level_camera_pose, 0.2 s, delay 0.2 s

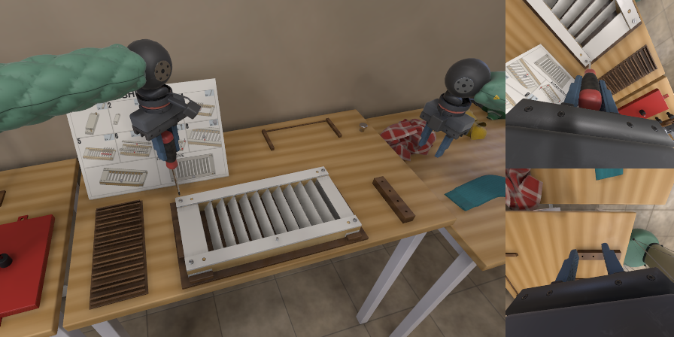R 497 574 675, 0 100 0, 50 0 -87, 44. L -191 485 555, 1 100 0, -60 0 -80, 29. Base. Camera 736, 0 70 72, 100 -1 0
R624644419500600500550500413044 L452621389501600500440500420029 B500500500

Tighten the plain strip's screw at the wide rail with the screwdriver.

L451624393500600500472500404000
